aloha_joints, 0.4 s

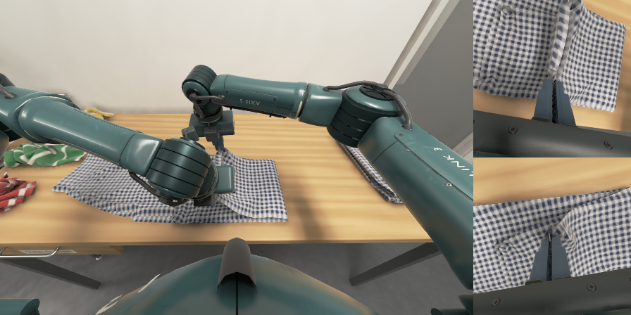R joints 94 0 -88 74 -102 94 73, 513 55 956, 24 -10 -96, -1 -100 10, 3. L joints 101 28 -97 138 -115 88 113, 355 53 955, 51 -8 -86, 0 -100 9, 3. Torso joints 348. Base. Head 0 43. Camera 112 0 1281, 73 0 -68, 0 -100 0
[1.762, 0.483, -1.686, 2.409, -2.007, 1.544, 1.976, 0.03, 1.635, -0.003, -1.544, 1.286, -1.782, 1.636, 1.271, 0.03, 0.348, 0.000, 0.000, 0.000, 0.001, 0.752]

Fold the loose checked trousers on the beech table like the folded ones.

[1.762, 0.482, -1.686, 2.408, -2.006, 1.545, 1.977, 0.04, 1.635, -0.002, -1.544, 1.286, -1.782, 1.636, 1.272, 0.00, 0.348, 0.000, 0.028, -0.002, 0.002, 0.752]
